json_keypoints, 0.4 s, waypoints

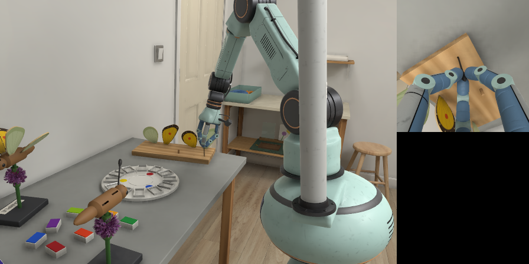R 412 -227 876, 13 14 -98, 66 72 19, 4, tips 0 -9 147, 10 6 147, -9 5 147. Base. Camera -196 882 1299, 48 -83 -29, -86 -51 4
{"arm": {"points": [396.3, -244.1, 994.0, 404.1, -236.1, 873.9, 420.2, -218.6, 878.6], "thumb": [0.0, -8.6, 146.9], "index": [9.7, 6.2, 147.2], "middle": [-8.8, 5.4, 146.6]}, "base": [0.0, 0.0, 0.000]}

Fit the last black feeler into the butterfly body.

{"arm": {"points": [396.4, -244.1, 1026.5, 405.7, -234.6, 906.8, 419.0, -220.1, 910.6], "thumb": [0.0, -2.8, 144.6], "index": [3.3, 1.8, 143.5], "middle": [-3.6, 1.2, 143.7]}}
